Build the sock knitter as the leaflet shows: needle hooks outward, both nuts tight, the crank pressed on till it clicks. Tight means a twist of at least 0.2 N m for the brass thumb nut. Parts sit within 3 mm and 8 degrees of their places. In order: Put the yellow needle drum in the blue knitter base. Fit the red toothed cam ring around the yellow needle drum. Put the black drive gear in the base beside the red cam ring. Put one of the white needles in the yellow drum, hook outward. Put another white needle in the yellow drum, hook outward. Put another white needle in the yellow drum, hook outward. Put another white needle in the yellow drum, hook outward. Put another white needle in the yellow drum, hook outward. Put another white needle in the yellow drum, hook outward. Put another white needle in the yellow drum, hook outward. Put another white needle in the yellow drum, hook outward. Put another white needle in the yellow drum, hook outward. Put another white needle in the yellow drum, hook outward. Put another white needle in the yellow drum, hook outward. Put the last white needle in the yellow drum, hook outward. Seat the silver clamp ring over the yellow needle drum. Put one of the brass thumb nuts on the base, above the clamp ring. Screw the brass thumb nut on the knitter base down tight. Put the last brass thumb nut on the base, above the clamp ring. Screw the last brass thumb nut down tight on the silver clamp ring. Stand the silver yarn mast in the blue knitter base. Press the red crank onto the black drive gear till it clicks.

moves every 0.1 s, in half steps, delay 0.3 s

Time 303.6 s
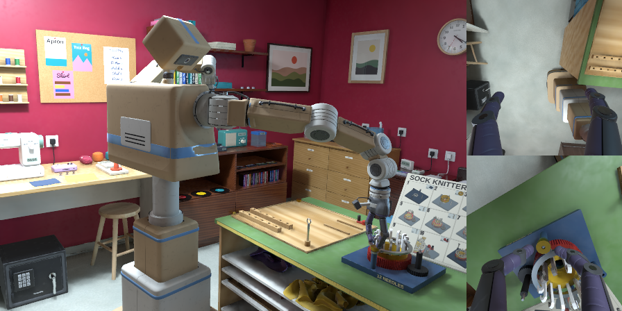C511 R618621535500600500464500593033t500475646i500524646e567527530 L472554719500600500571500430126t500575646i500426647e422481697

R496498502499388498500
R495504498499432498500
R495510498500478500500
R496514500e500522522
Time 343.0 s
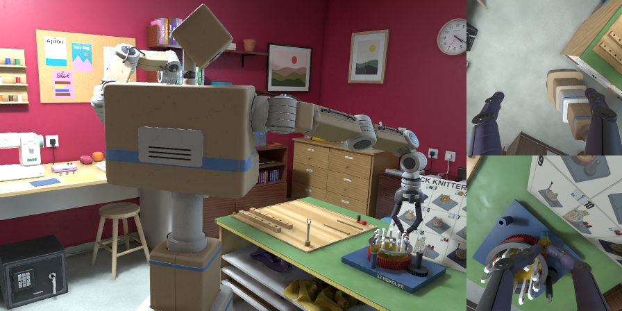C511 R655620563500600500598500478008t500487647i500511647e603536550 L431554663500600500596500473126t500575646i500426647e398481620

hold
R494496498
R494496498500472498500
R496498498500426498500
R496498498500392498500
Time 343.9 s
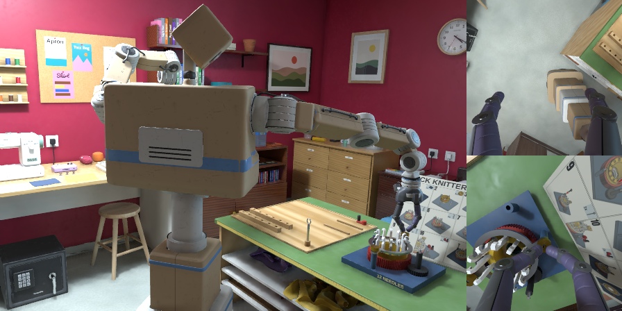C511 R655620563501600500593499536004t500489646i500510646e605533546 L431554663500600500596500473126t500575646i500426647e398481620

R494496498500382500500
R494496498500380498500e502494494
R494494498500382500500
R496496496500384500500e498504508
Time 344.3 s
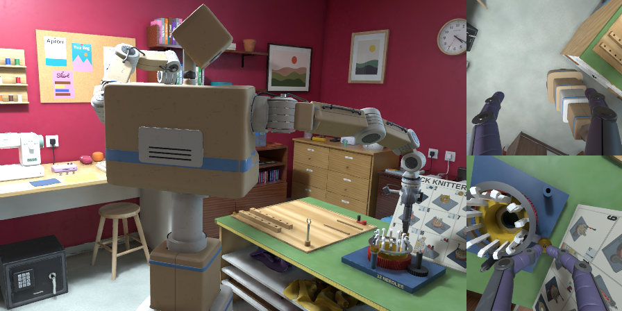C511 R655620563500600500530500595004t500489646i500510646e607529542 L431554663500600500596500473126t500575646i500426647e398481620

R496496498500382500500
R494496498500382500500e498504508
R494496500500384498500e498508506
R496496498500382498500
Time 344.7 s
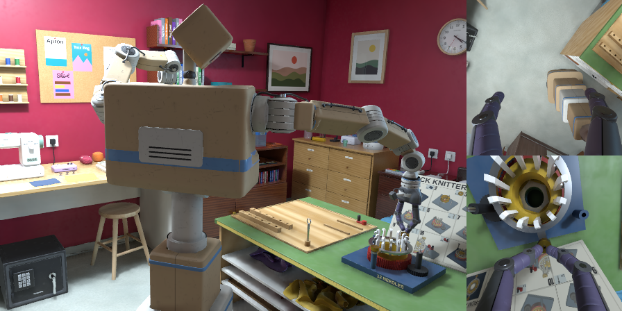C511 R655620563500600500444500583004t500489646i500510646e607528541 L431554663500600500596500473126t500575646i500426647e398481620

R496496496500384500500e498502508
R494496498500382500500e496508510
R494496498500380498500
R496496498498382498500e498504508
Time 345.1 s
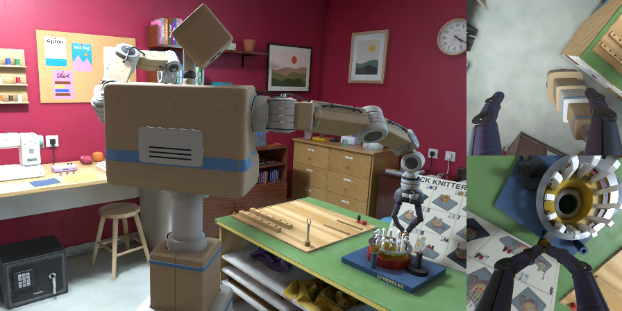C511 R655620563500600500400500508004t500489646i500510646e607528541 L431554663500600500596500473126t500575646i500426647e398481620

R496496498498382500500
R494496498500384500500e498506508
R494496498500384500500
R496500496500408500500e498506510
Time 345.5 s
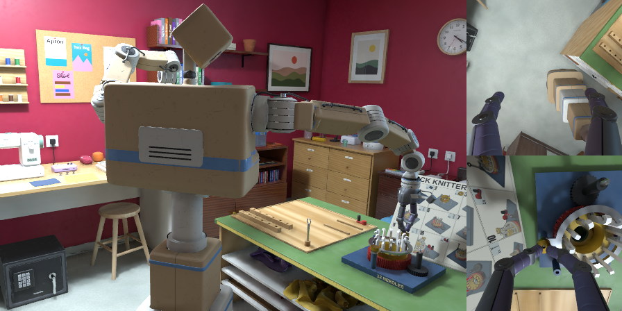C511 R655620563501600500432500427004t500489646i500510646e607528541 L431554663500600500596500473126t500575646i500426647e398481620

R496504498500456500500
R496506498500514500500
R496502496500574498500
R496502496500610498500
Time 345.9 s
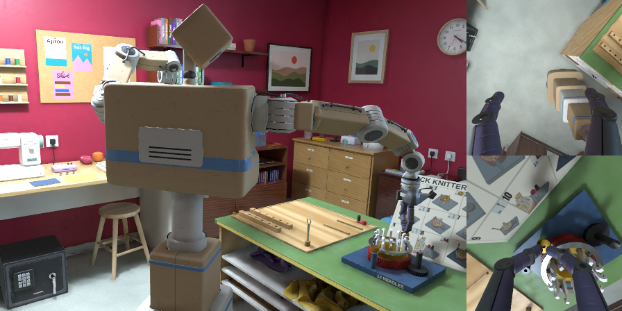C511 R655621563500600500498500400004t500489646i500510646e607529542 L431554663500600500596500473126t500575646i500426647e398481620

R496502494500620500500
R496502496500622502500t500498501i500500501
R494502496500620500500
R494502496498622500500
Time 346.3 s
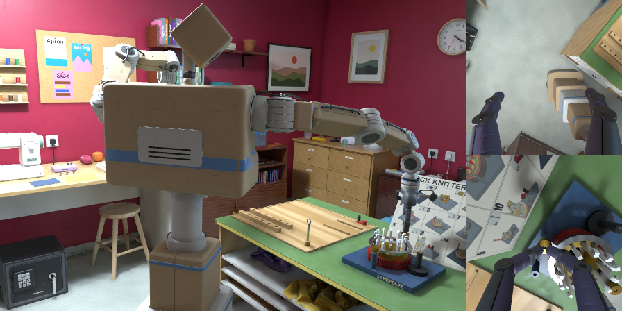C511 R655621564501600500445501416003t500490646i500510646e605532544 L431554663500600500596500473126t500575646i500426647e398481620

R494502496500622500500
R494502496500622500500t500498501i500501501
R494502496500622500500e500502500
R494502496500620500500
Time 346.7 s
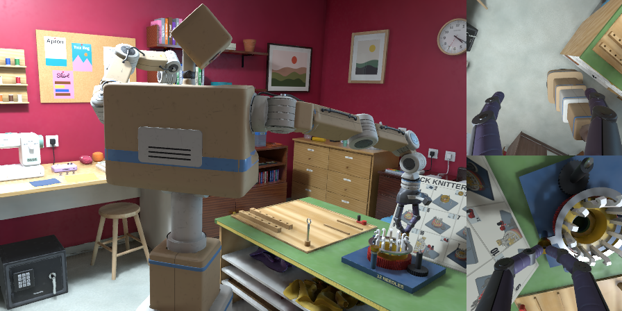C511 R655621563501600500400501490003t500490646i500509646e603536550 L431554663500600500596500473126t500575646i500426647e399481620

R494502496500620500500e500500498
R494502496500622502500t500498501i500502501
R494502496502622500500e500502500
R494502496502620500500
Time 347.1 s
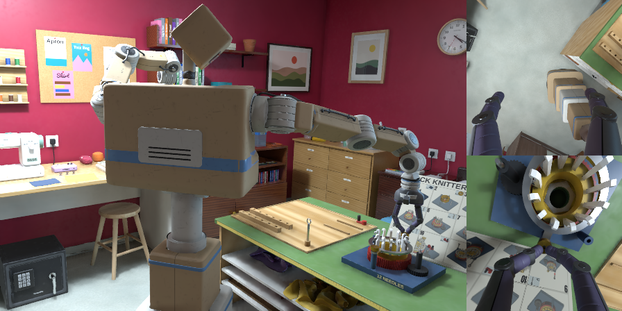C511 R655621563501600500431501572003t500490646i500509646e603536550 L431554663500600500596500473126t500575646i500426647e399481620

R494502496500620500500t500497501
R492502498500620500500i500502501
R494502498502622500500i500503501e500502496
R494502498502620500500
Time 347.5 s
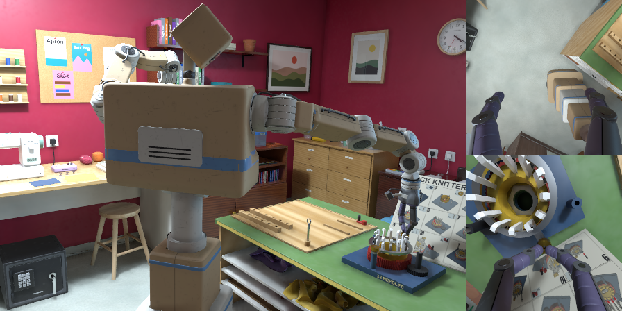C511 R655621563501600500513500599003t500490646i500509647e602537550 L431554663500600500596500473126t500575646i500426647e398481620

R494502498500622500500e502498496
R494502498500622500500
R494502498502622500500e498504500
R494498498502592500500
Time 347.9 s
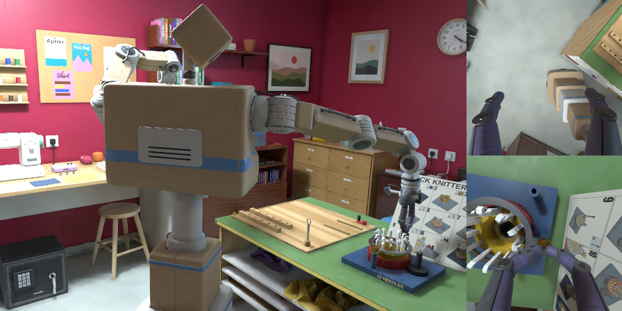C511 R655621563501600500579499561003t500490646i500509646e602537550 L431554663500600500596500473126t500575646i500426647e399481620

R494490498500546500500e502492496
R494486498500514500500i500503501
Rt500500501i500501500
R494492498t500502499i500499499
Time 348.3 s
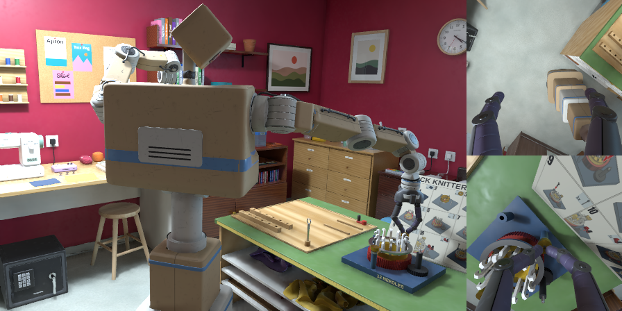C511 R655621563500600500598500481005t500489646i500510647e603536549 L431554663500600500596500473126t500575646i500426647e399481620

Rt500502499i500498499
hold
R494496498500474500500
R494498498500426500500
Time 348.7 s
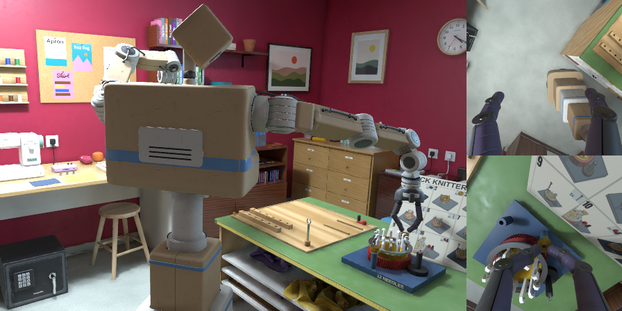C511 R655620563500600500598500478007t500488647i500512647e603535549 L431554663500600500596500473126t500575646i500426647e398481620

R494498498500394500500
R494496496500382498500
R494496496500382500500
R494496498500380500500
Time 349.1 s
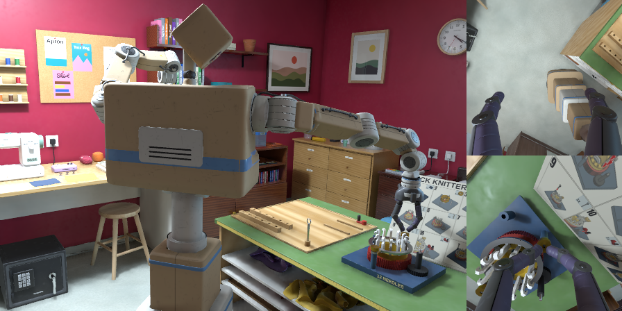C511 R655620563500600500599500514005t500489646i500511646e605533546 L431554663500600500596500473126t500575646i500426647e398481620

R494494500500380500500
R494496498500382500500e500494498
R496496498500384500500e498502506
R496496496500382500500e498504506
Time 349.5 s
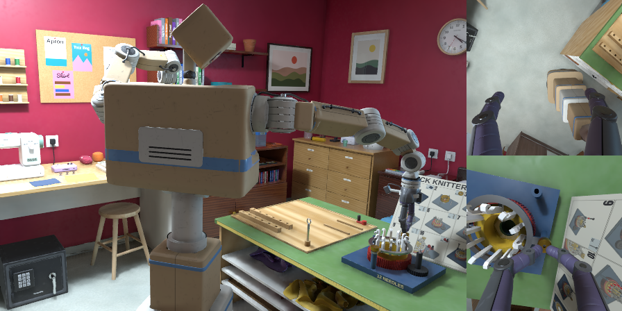C511 R655620563500600500550500587005t500489646i500511646e607529542 L431554663500600500596500473126t500575646i500426647e398481620

R496496498500382500500e498504508
R494496498500384500500e498504508
R494496498500380500500e498504508
R496496498500382498500e498504504
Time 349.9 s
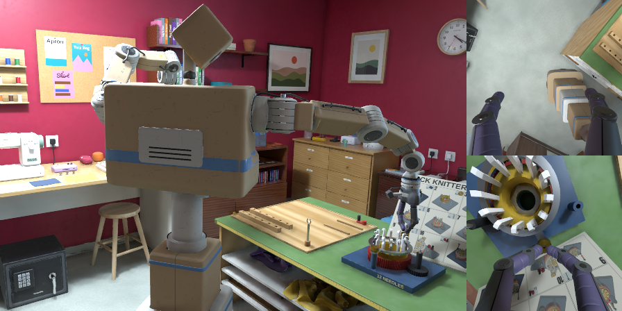C511 R655620563500600500464500593005t500489646i500511646e607529542 L431554663500600500596500473126t500575646i500426647e398481620

R496496498500380498500e498506506
R494496496500380500500
R494496498500382500500e498506508
R496496498500384500500
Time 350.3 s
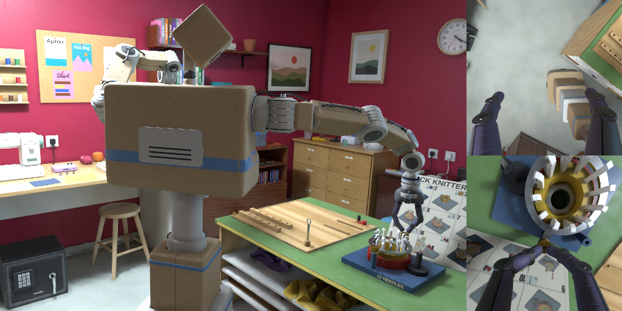C511 R655620563500600500405500531005t500489646i500511646e607529541 L431554663500600500596500473126t500575646i500426647e398481620

R496496498500380500500e496502508
R494494498500380498500e498506504
R494496498500382498500
R496496496498380500500e498500510
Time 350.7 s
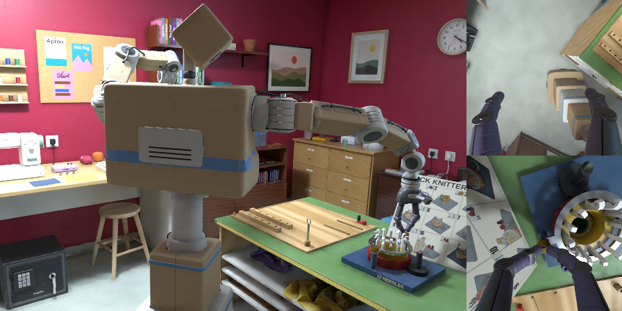C511 R655620563500600500417500445005t500489646i500511646e607529542 L431554663500600500596500473126t500575646i500426647e398481620

R496498500500408500500e496504510
R494506498500456500500
R496506496500516500500
R496502498500574500500
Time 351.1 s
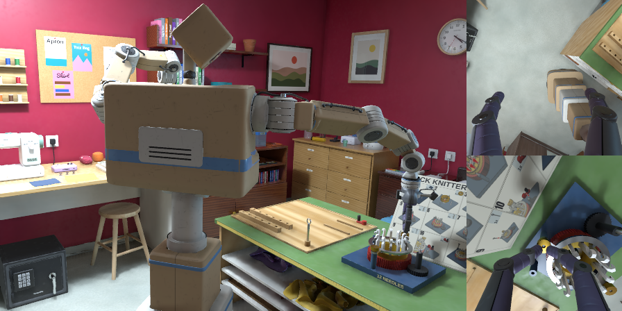C511 R655620563500600499489499401005t500489646i500511646e607529542 L431554663500600500596500473126t500575646i500426647e398481620

R496502498500608498500
R496500496500618498500
R496500496500622500500
R494500498500620500500t500503499i500495498
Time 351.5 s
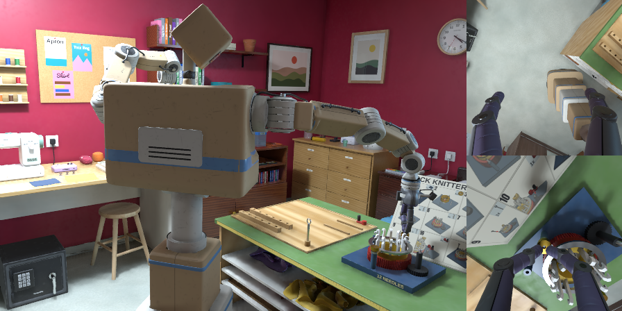C511 R655621563500600500465500406004t500490645i500510646e606532544 L431554663500600500596500473126t500575646i500426647e398481620

R494500498500620500500t500506498i500490496
R492500496500622500500
R492500496500620500500t500497502i500503502
R492500496500620500500e500500498
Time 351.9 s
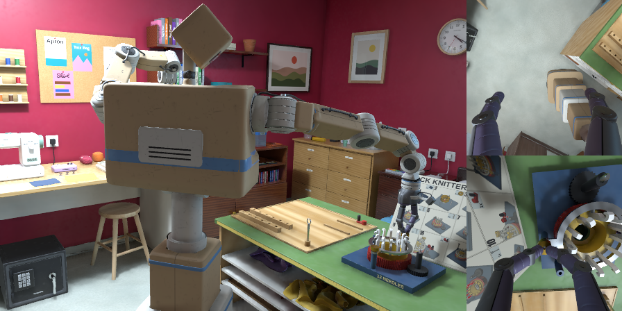C511 R655621564501600500405501469000t500491645i500508645e603536549 L431554663500600500596500473126t500575646i500426647e398481620

R494500496500620500500t500496502
R494500494500622500500e500500498
R494500494500618502500t500496502
R492500496502620500500t500495502i500503501e500502500
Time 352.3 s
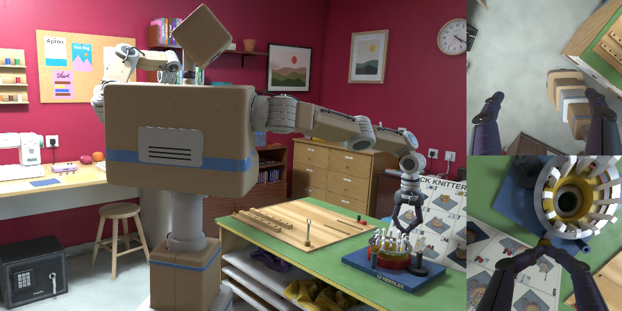C511 R655621564501600500417501555000t500492645i500507646e602537550 L431554663500600500596500473126t500575646i500426647e398481620

R492502498500622500500e498504502
R492502496500620502500t500495502i500503501e500502498
R492502498502620500500t500494502i500503501e498506504
R492502498502622500500e498506504
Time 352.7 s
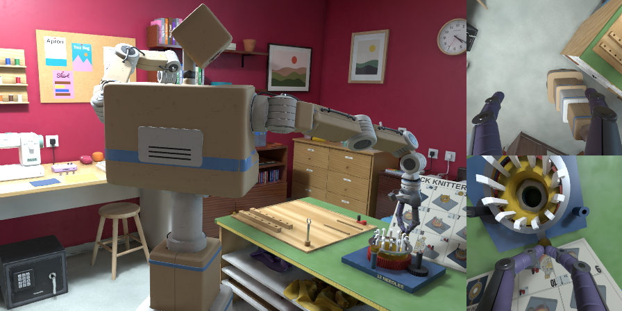C511 R655621563501600500491500600000t500491645i500508646e603537550 L431554663500600500596500473126t500575646i500426647e398481620

R492502498500618500500t500494502i500503501e498504502
R494502498500620500500i500504502e500502500
R494502498502622500500t500493503
R494502498502622500500e500502500
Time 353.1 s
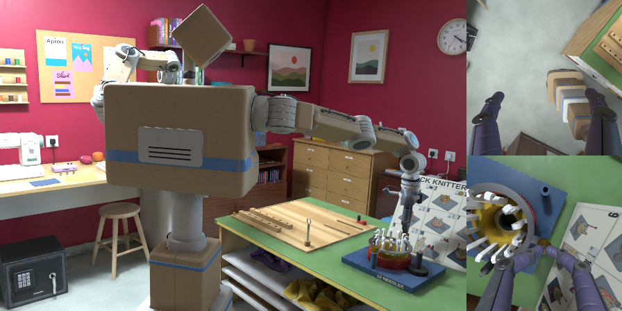C511 R655621563501600500572500569002t500491645i500509646e602537550 L431554663500600500596500473126t500575646i500426647e399481620

R494498498500596500500
R494488498500548500500i500504502e502492498
R494486500e502490496
Rt500501500i500500499
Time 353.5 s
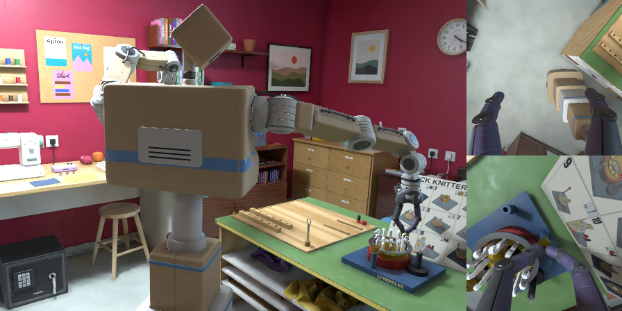C511 R655621563501600500599499490003t500490646i500509646e603537550 L431554663500600500596500473126t500575646i500426647e399481620

Rt500504499i500498499
Rt500505498
hold
R494496498500474500500
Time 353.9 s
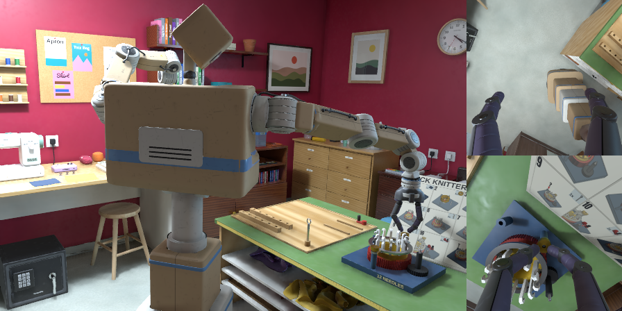C511 R655620563500600500598500478010t500485648i500512647e603535549 L431554663500600500596500473126t500575646i500426647e398481620

R492496498500426500500i500499500
R492496498500394500500
R494496496502382500500
R494496496500380500500
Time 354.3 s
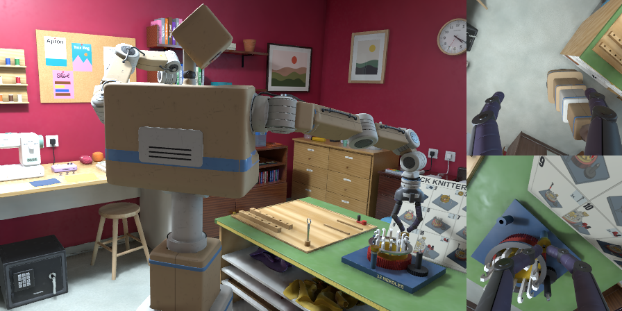C511 R655620563500600500599500486005t500489646i500511647e603535549 L431554663500600500596500473126t500575646i500426647e398481620

R494496498500382500500
R494496498500382500500
R494496498500382500500e502494500
R496496498500382500500e498500504
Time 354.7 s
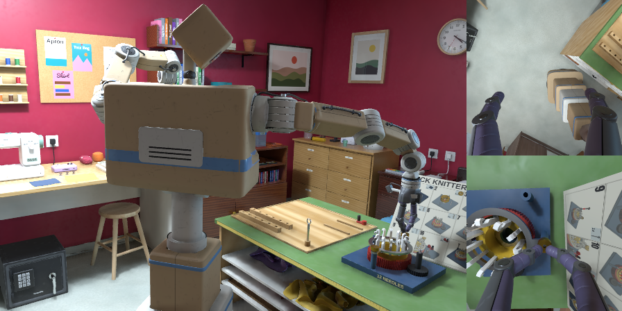C511 R655620563500600500569500573004t500489646i500510647e606530543 L431554663500600500596500473126t500575646i500426647e398481620

R496496498502380500500e498502504
R494494498502382500500e498504504
R494494498500382498500e498508508
R494496498500380498500
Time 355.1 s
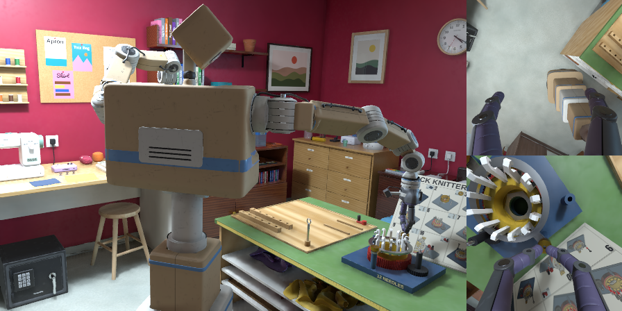C511 R655620563500600500486500599004t500489646i500510647e607528541 L431554663500600500596500473126t500575646i500426647e398481620

R496498498500382498500e500506508
R496496498500384500500
R494496498498382500500e497502512
R494496498500382498500e498504504
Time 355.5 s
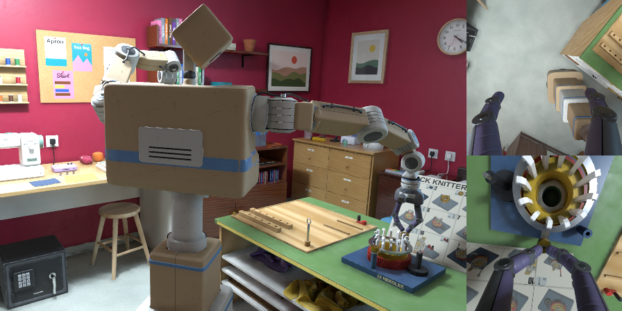C511 R655620563500600501414500550004t500489646i500510647e607529541 L431554663500600500596500473126t500575646i500426647e398481620

R494496498500382498500
R496496496500382500500e496502508
R496496498500382500500e495508512
R496496500500380498500e500506508
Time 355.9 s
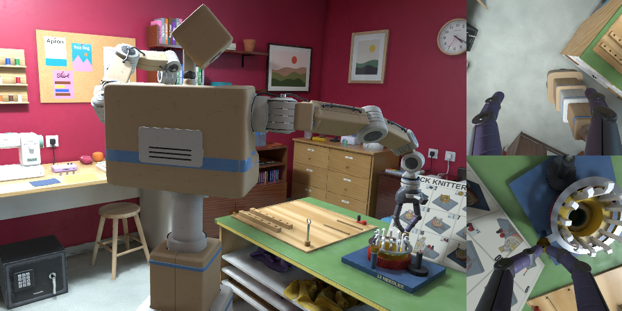C511 R654620563500600500406500465004t500489646i500510647e607528541 L431554663500600500596500473126t500575646i500426647e398481620

R496496498500382498500
R496498496500410500500e498506510
R494504498500454500500
R494506498500516500500
